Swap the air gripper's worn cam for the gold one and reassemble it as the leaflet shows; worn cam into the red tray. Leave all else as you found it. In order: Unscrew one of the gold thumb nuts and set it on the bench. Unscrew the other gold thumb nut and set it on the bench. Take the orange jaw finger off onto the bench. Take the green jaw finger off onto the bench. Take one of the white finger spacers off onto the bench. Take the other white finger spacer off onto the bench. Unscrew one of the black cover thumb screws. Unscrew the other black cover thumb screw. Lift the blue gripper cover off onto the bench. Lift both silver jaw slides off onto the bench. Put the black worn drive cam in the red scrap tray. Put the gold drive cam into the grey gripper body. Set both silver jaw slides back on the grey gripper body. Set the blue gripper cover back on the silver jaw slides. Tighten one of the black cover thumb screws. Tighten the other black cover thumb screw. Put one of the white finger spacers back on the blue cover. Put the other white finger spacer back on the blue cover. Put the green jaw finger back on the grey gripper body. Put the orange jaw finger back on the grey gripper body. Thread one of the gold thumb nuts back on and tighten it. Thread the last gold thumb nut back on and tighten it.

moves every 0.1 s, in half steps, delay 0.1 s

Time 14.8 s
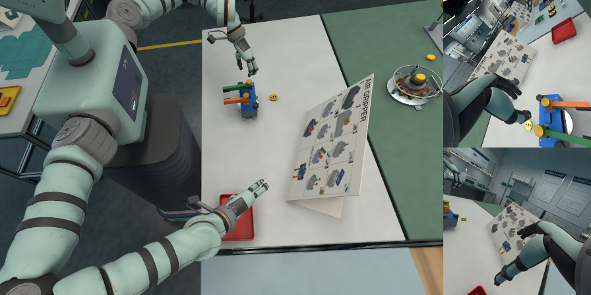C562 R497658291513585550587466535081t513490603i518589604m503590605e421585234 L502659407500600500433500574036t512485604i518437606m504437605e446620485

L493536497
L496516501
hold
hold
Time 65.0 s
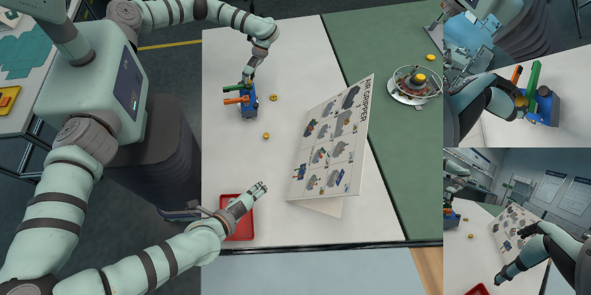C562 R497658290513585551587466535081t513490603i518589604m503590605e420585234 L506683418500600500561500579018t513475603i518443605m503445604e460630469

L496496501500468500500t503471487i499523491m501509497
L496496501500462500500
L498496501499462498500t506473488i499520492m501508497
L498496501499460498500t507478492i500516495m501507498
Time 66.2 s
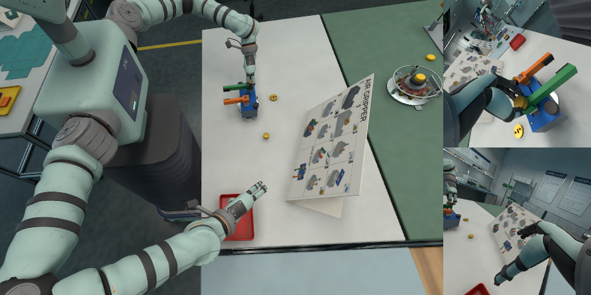C562 R497658291513585551587466535081t513490603i518589604m503590605e420585234 L506683418500600500482500598015t505473603i521447604m503444605e446630482

L500496500
Lt519473488i495517493
Lt519473487i497517493
Lt514478491i498514495m500509496
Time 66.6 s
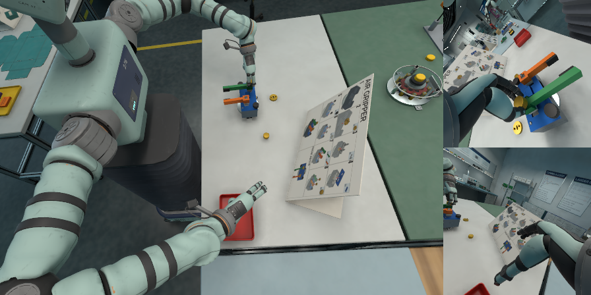C562 R497658290513585551587466535081t513490603i518589604m503590605e420585234 L506683418500600500477500597017t508474603i519446605m503444605e445630483

Lt502492498i499506498m500502499
Lt491500499i500502499m500496501
Lt491501499i500501499m500495501
Lt493500499i500500499m501496501
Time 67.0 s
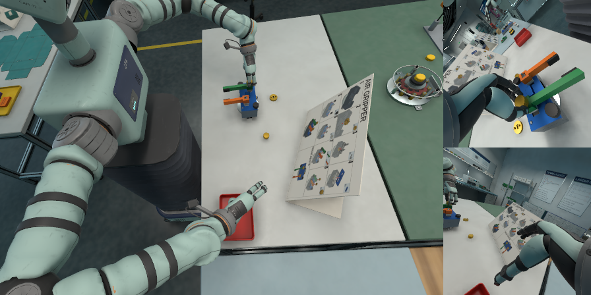C562 R497658291513585551587466535081t513490603i518589604m503590605e420585234 L506683418500600500476500597020t511476604i519443605m503444604e445630483

Lt496501499i500499500m500497500
Lt498506499i500495500m500494500
Lt503507501i499494501m500496501
Lt505505501m500499500
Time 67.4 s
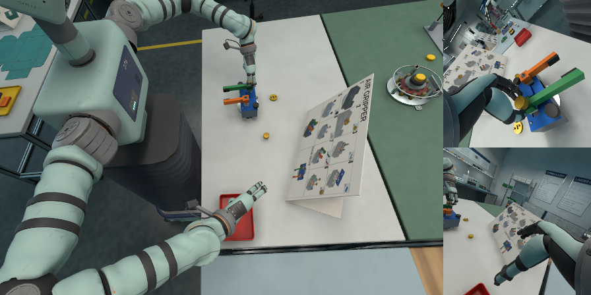C562 R497658290513585551587466535081t513490603i518589604m503590605e420585234 L506683418500600500476500597028t506480603i519440605m503438605e445630483

Lt505502501i499500500m500501500
L497498500499504498500i499501500
L497498500500532500500
L497498502502564499500t501499500
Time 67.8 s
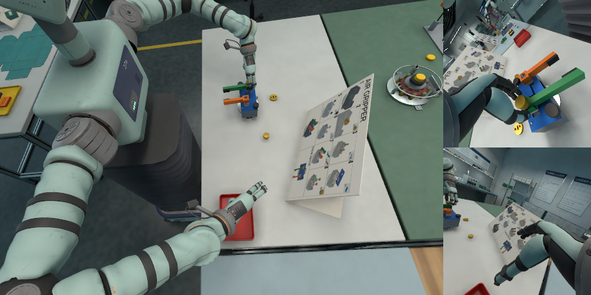C562 R497658290513585551587466535081t513490603i518589604m503590605e420585234 L506683418500600500481500598033t511484604i518438605m503439605e445630483

L498498501500576500500
L500498500500578500500
L500496500500578500500
L497496500503572500500
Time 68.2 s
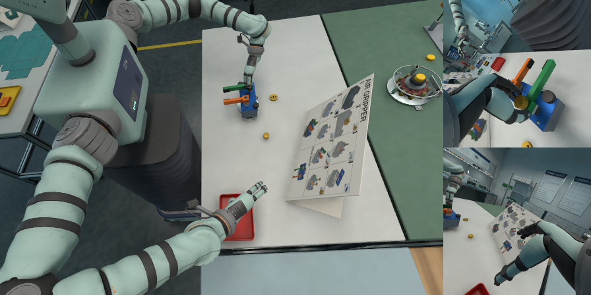C562 R497658290513585551587466535081t513490603i518589604m503590605e420585234 L506683418501600500538500592032t512483604i518438605m503439605e453631476

L496496501502544499500
hold
hold
hold
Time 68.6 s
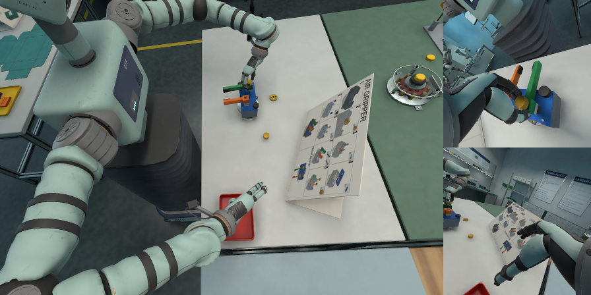C562 R497658290513585551587466535081t513490603i518589604m503590605e420585234 L506683418501600500562500579032t512483604i518438605m503439605e459631470

Lt501498500i500503500m500502500
Lt501493500i500505500m500508500
Lt500491500i500505500m500504500
Lt500497500i500505500m500505500
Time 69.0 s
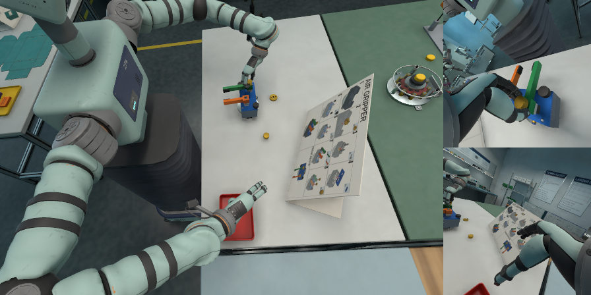C562 R497658290513585551587466535081t513490603i518589604m503590605e420585234 L506683418501600500561500579024t513479604i518442605m503443605e460631469

Lt500502500i500501500
Lt501487496i500509497m500504498
L498498501t503472489i499518493m501508496
Lt505463482i499523490m501511495
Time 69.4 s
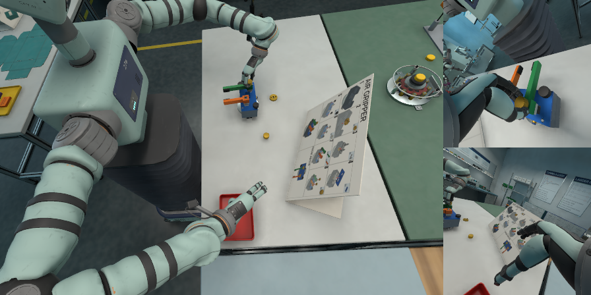C562 R497658290513585551587466535081t513490603i518589604m503590605e420585234 L506683418501600500561500579019t513477604i518445605m503445605e459631469

L498496501500498500500
L498496501500484500500i499524490m500512495
L498498501500468500500
L498498501500462500500m501513495
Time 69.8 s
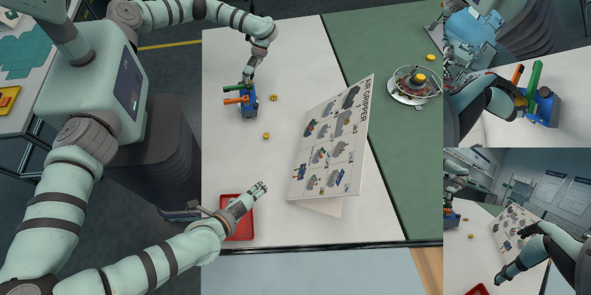C562 R497658290513585551587466535081t513490603i518589604m503590605e420585234 L506683418500600500554500584017t513475604i518445605m503445604e459631470

L498496501500462500500
L498498501500462500500
L498498501500460500500
L497496500500460500500t505467484i498521491m500512495
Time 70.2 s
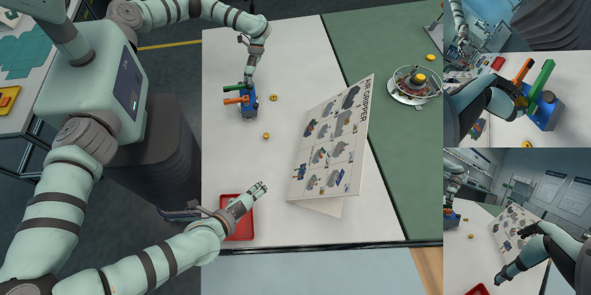C562 R497658290513585551587466535081t513490603i518589604m503590605e420585234 L506683418500600501527499596017t513475604i519446605m503446605e454631475

L497498500499462498500t505468484
L498498501499462498500t505469485i496519491m501511495
L498498501500462500500t505471487i493514494
L497496500500462500500t505473488i493512495
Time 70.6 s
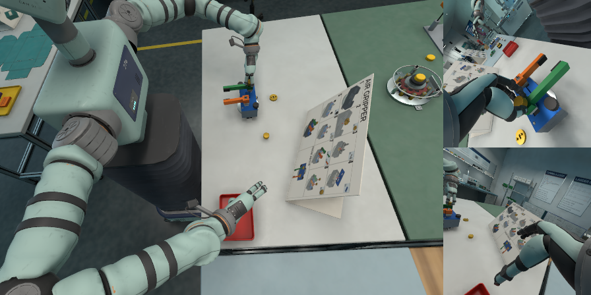C562 R497658291513585551587466535081t513490603i518589604m503590605e420585234 L506683418500600500497500600015t512474603i523450604m503444605e448631480

L500498500500464500500t506473488
L500498500500478500500t506476490i496513495m501512496
Lt505480493i497511496m501510497
Lt504477491i497514495m501511496
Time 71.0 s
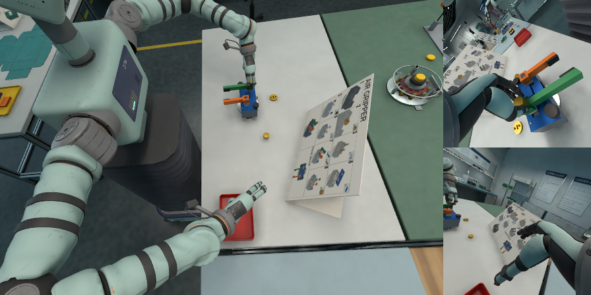C562 R497658290513585551587466535081t513490603i518589604m503590605e420585234 L506683418500600500476500597016t513475604i520447605m502444605e444630483

L498498501500500500500t503480492i497512495m502510496
L498498501t502483494i498510496m501507497
Lt500494499i499504499m501503499
Lt500501500i501500500m500499500
Lt500501500i500499500
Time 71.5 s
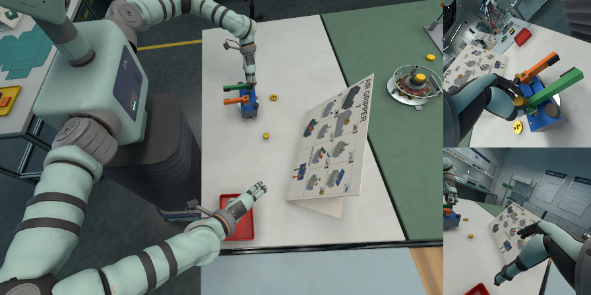C562 R497658290513585551587466535081t513490603i518589604m503590605e420585234 L506683418500600500476500597018t515475604i520446605m502444605e444630483

Lt500502500i500499500m500498500
Lt500502500i500498500m500498500
Lt499506500i499495500m500494500
Lt499510500i499489500m501491500
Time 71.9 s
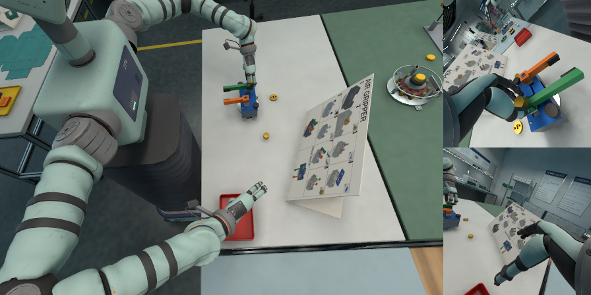C562 R497658290513585551587466535081t513490603i518589604m503590605e420585234 L506683418500600500476500597023t515478604i521443605m502442605e444630483

Lt499508500i498491500m501494500
Lt499505500i498495500
hold
hold
L499496498
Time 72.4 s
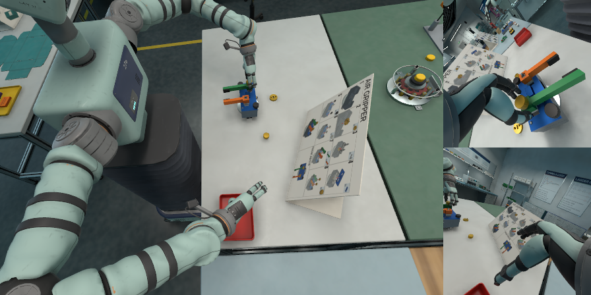C562 R497658290513585551587466535081t513490603i518589604m503590605e420585234 L506683418500600500476500597040t513487604i518434605m503435605e444630483

L502496489
L502494479
L495494479
L486496480
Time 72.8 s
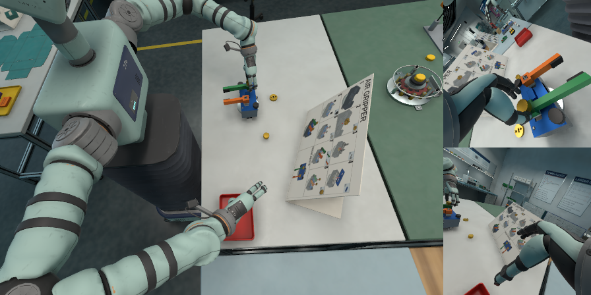C562 R497658290513585551587466535081t513490603i518589604m503590605e420585234 L506683415500600501476499597042t513489604i518434605m503435605e446630482

L487496478t500497500
L491496474t501494500
L502496472t501492500
L511496475t500491500
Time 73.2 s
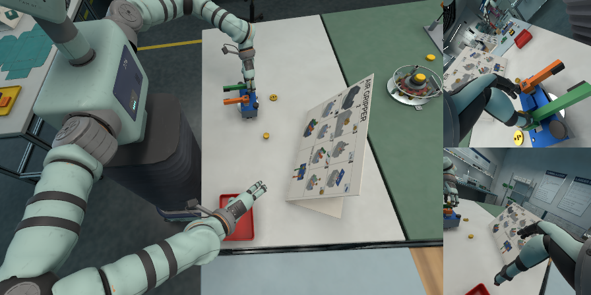C562 R497658291513585551587466535081t513490603i518589604m503590605e420585234 L504683411500600500476500597046t513492604i518434605m503435605e447631481

L520498483t498491500
L524498493t496493500
L523498505t495496500
L520498518t495499500
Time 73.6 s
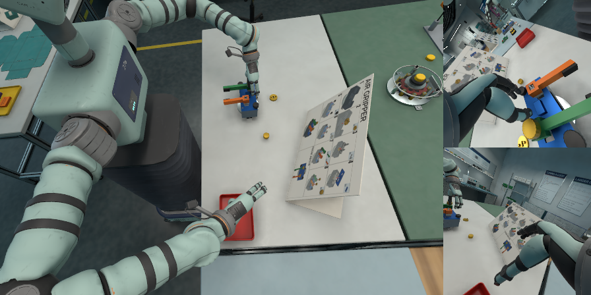C562 R497658290513585551587466535081t513490603i518589604m503590605e420585234 L509683407500600501476499597036t514483605i518434605m503435605e451632478

L510496525t497502500
L500496527t500504500
L491496526t501505500
L483496522t502505500
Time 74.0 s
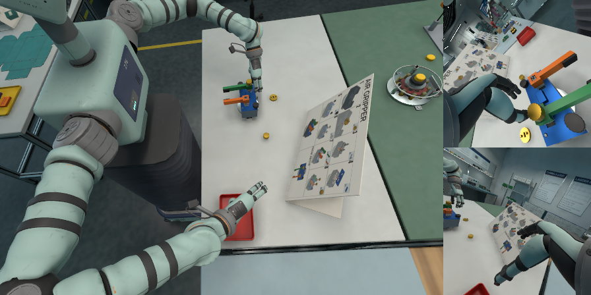C562 R497658290513585551587466535081t513490603i518589604m503590605e420585234 L511683412500600500476500597036t511483604i518434605m503435605e450631478

L479498515t503506500
L473498507t505506500
L470498496t507504501
L475498489t508501501
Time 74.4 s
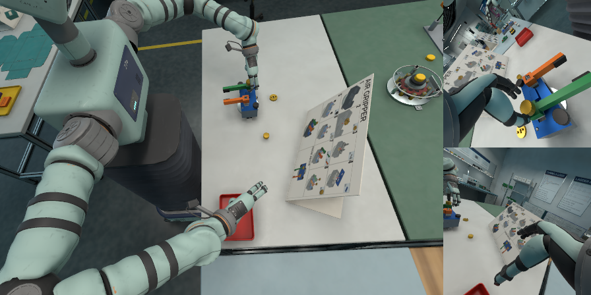C562 R497658291513585551587466535081t513490603i518589604m503590605e420585234 L507682415500600500476500597044t509490604i518434605m503435605e447631482

L484496477t507498500
L495496472t503496500
L504498475t501496500
L512498479t499496500
